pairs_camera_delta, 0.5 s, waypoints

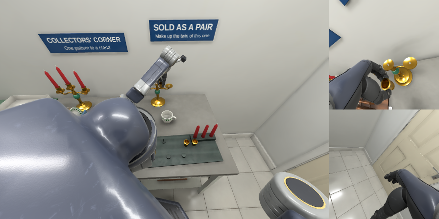R 494 435 236, 0 69 72, 82 -41 40, 96, tips 15 -12 123, 21 106 124, 4 106 125, -13 107 122, -28 104 102. L -22 -162 743, 0 70 71, 50 62 -61, 22, tips 15 -26 124, 24 -65 125, 7 -62 126, -10 -43 56, -22 -42 51. Base. Head 55 46. Camera 664, 0 -69 -72

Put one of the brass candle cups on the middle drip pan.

R: position x=+0 y=+0 z=+0 rotation rx=+0.1 ry=+0.0 rz=+0.0 | L: position x=-25 y=-47 z=+38 rotation rx=+0.5 ry=-15.1 rz=-15.8 grip=-15 thumb thumb_x=+0 thumb_y=-10 thumb_z=-3 index index_x=+0 index_y=+5 index_z=-2 middle middle_x=+0 middle_y=+6 middle_z=-2 ring ring_x=+0 ring_y=+0 ring_z=+0 little little_x=+0 little_y=+0 little_z=+0
